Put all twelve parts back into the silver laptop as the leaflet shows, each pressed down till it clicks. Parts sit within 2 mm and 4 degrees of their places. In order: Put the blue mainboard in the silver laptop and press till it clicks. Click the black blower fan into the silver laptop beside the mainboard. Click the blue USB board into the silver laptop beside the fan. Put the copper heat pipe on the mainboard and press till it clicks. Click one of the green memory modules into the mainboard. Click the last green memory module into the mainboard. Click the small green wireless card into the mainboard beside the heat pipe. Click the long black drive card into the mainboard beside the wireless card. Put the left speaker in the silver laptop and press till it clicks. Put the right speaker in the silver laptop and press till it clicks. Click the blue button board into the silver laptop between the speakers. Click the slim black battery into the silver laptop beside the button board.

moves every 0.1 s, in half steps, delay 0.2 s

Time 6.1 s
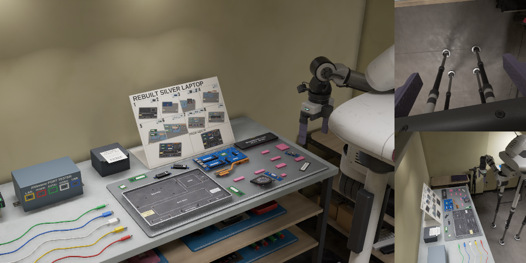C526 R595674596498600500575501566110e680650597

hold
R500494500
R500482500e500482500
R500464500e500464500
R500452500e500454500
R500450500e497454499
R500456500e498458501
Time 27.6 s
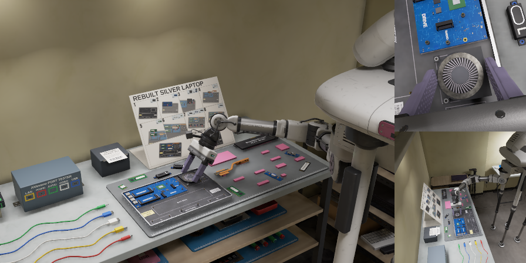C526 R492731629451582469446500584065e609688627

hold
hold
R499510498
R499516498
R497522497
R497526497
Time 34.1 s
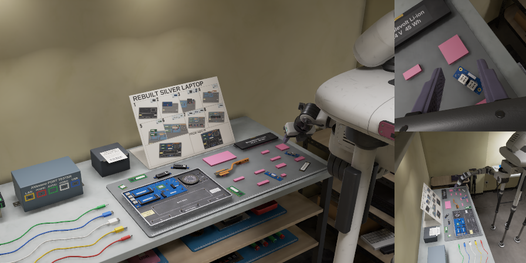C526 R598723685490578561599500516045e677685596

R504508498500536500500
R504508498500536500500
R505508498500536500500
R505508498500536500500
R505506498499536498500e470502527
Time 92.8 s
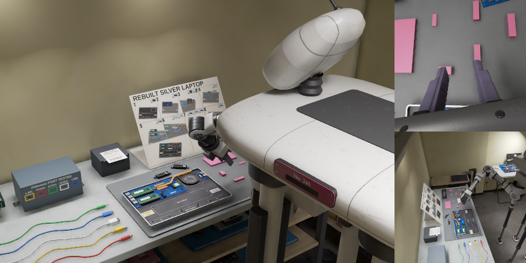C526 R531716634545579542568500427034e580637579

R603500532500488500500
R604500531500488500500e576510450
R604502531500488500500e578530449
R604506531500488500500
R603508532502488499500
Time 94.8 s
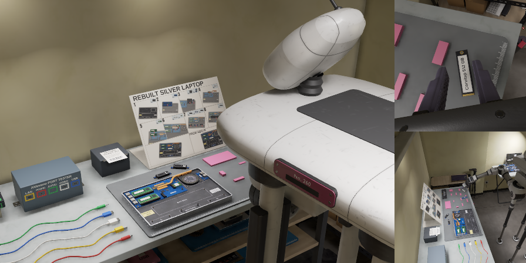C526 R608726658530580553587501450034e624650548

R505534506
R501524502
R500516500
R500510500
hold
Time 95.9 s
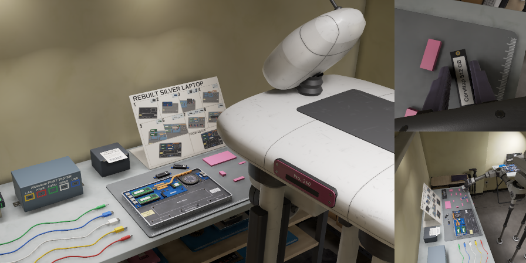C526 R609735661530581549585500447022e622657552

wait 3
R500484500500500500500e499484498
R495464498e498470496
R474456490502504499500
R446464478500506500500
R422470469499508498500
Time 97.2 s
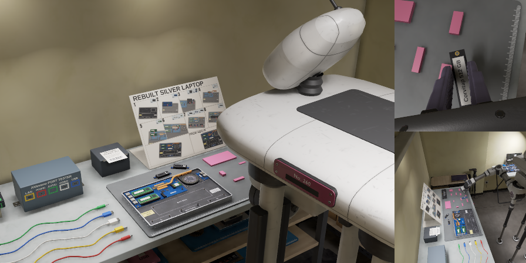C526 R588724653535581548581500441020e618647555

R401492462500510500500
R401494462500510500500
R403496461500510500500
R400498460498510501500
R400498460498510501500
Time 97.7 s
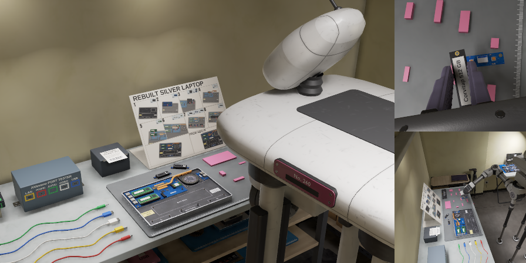C526 R561721642539581544575500434020e608645565

R400500460500510500500
R401502462500510500500
R401502462499510498500
R401504462499510498500
R401506462500510500500
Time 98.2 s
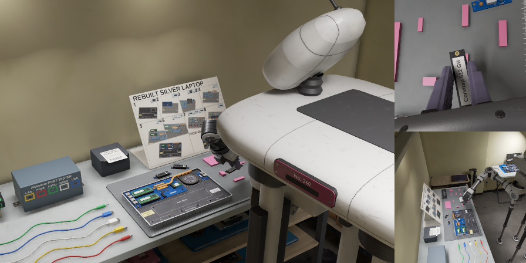C526 R534721631542581540568500427020e591647577

R401508462499510503500
R401508462500510500500e401498523
R401510462500510500500e391486517
R403512461500510500500e395494511
R408518463500510500500e401494504
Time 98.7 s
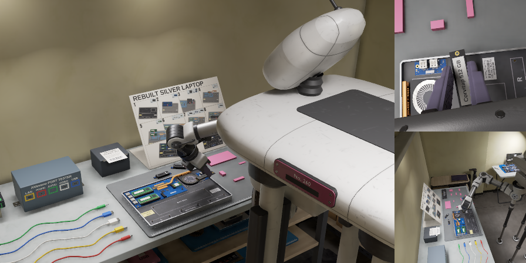C526 R507722620546581535561499421020e566650586

R419520467500508500500e410500499
R436516474500508500500
R454516481500506500500
R475510489
R492504497
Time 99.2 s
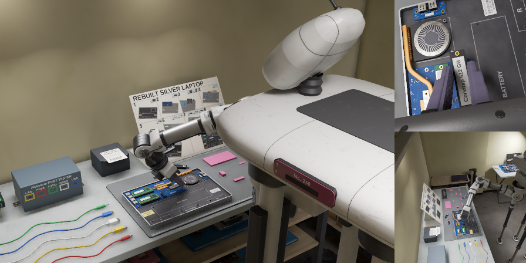C526 R484726611550581531554499416020e541650588

hold
R501500502
hold
hold
hold
hold
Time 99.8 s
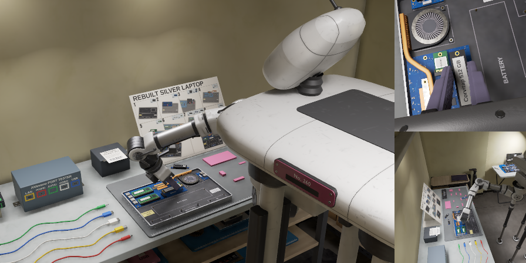C526 R481728610550581531553500415020e537651587

hold
R502502499498502501500
R505504498498504501500
R504508498
R502512499
R500512500
R500510500
R500506500
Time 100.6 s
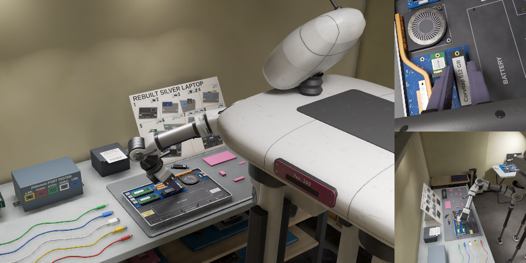C526 R481729609550581529551499414020e538652588

hold
hold
R503508501
R503514501
R503520503
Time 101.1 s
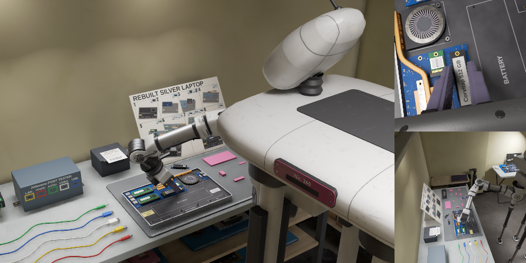C526 R481731609550582529551499414020e537653588

R505524502
hold
hold
R505530502
R506534504
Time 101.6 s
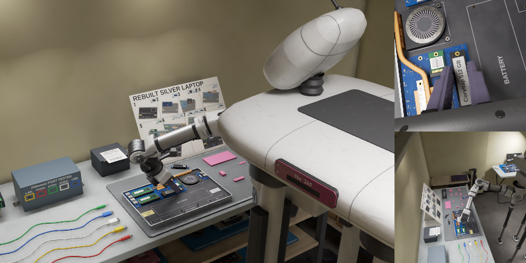C526 R481731609550581530551500414020e537653588

hold
hold
hold
R504514500
R502498499
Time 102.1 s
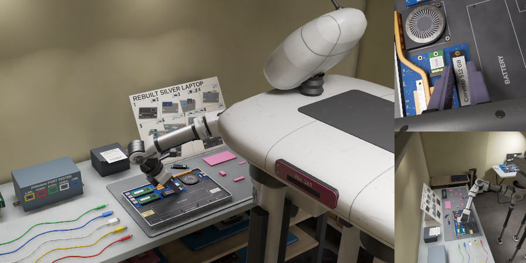C526 R481731609550581530552500414019e537654588

R502496499
hold
hold
hold
R500496500
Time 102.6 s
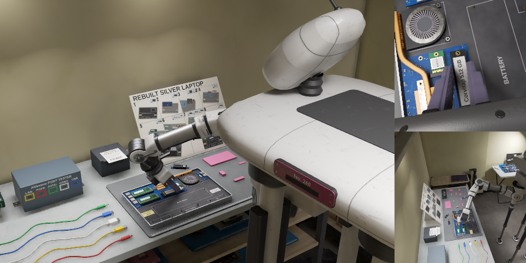C526 R481730609550582529551499414019e538653588

R500490500
R500488500
R500488500
R500492500
hold
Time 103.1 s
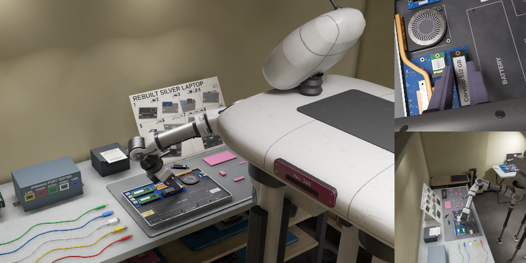C526 R482728609550581529551499414019e538652588

hold
R498504501500498500500
R498506501500496500500
R498510501
R500512500
R500512500
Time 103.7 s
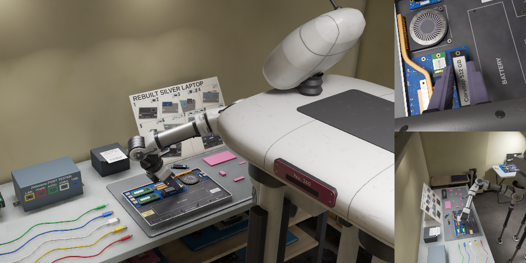C526 R481728609550581530553499415019e538651587

R500508500500500500510
R500504500500500500505
hold
hold
hold
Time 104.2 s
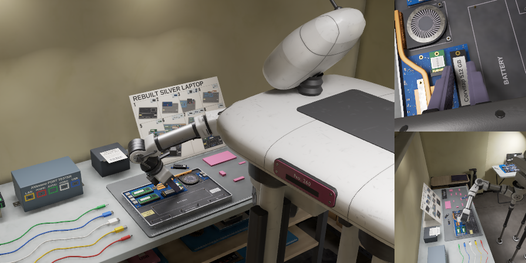C526 R481730609550581530553499415023e537652588

hold
hold
hold
R500494500
R500488500
R497488499
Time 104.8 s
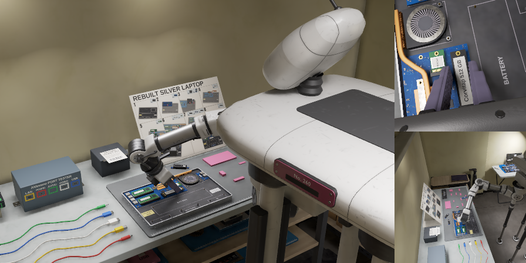C526 R481730609550581530553499415024e537653588

R494494496500500500484
hold
R499504498
R500510500
R500512500
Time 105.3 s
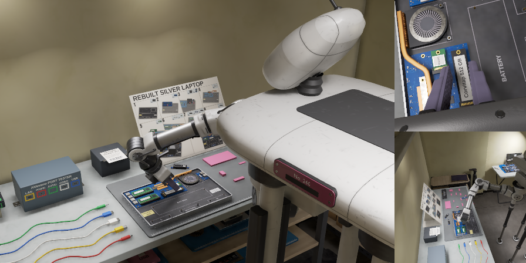C526 R480728609550581530553499415021e537651587

R500508500
hold
R500504500
hold
R500506500
R503514501
R505524502
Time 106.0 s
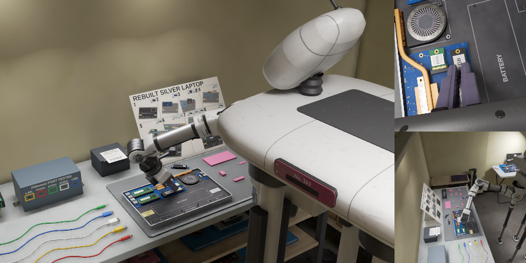C526 R481730609550581530553499415005e537652588

R505532502498500501500
R506538504
R506540504
hold
hold
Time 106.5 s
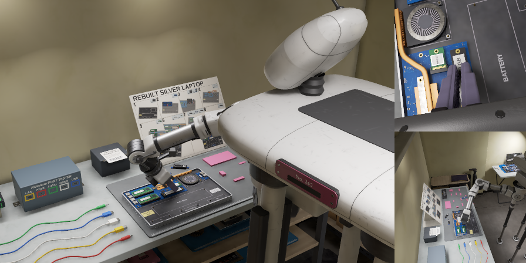C526 R481730609550581531553500415005e536653588

R503504503
R501472502496498502540
R497462508498488501540
R493468514501478502540
R491484524500470500540
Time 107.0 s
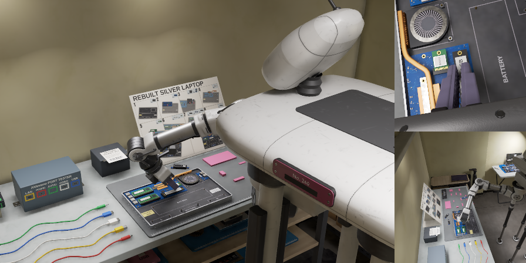C526 R480727609549582531554499416005e537651587

R490490531500466500540
R488492532500464500540
R489492529500462500540
R487496530500462500540
R488496532501462502534
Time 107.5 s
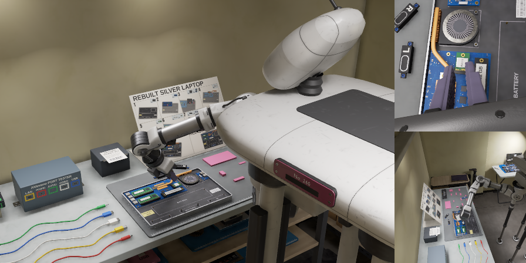C526 R478723616538582544577499436022e541646587

R488498532501462502500
R487498530500464500500
R487500530500464500500
R487500530501462502500
R486502528501462502500
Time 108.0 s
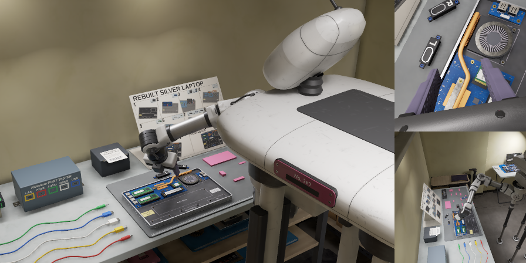C526 R475722625520582554594499466062e547643587

R486502528500464500500
R486504528500464500500
R486504528500462500500
R488504527499462503500
R488506527499464503500
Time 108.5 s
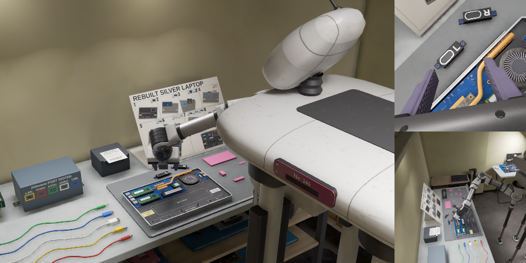C526 R471723633500581558600499500064e554643586

R488508527500464500500
R487510524500462500500
R488512521501462502500
R490512518501464502500
R492512512500470500500
